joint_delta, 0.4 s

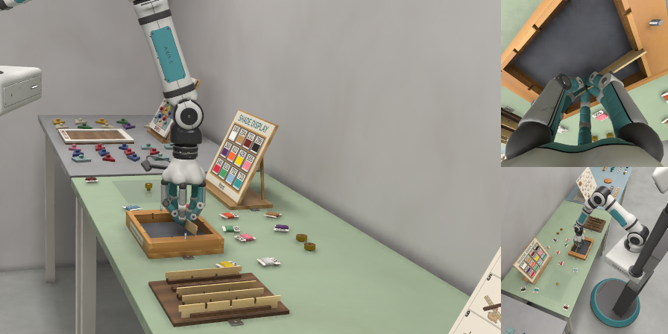R joints -8 53 107 -2 21 -9, 535 66 910, -1 -2 -100, 94 33 -2, 9, tips 0 -8 146, 12 -2 147, 8 13 147, -7 13 147, -11 -2 147. Torso joints 878. Base. Camera 628 -1532 1394, 4 98 -21, 100 -3 6

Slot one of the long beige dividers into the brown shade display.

R502507501506491493491t500503498i497504498m498495498r501494498l503505497
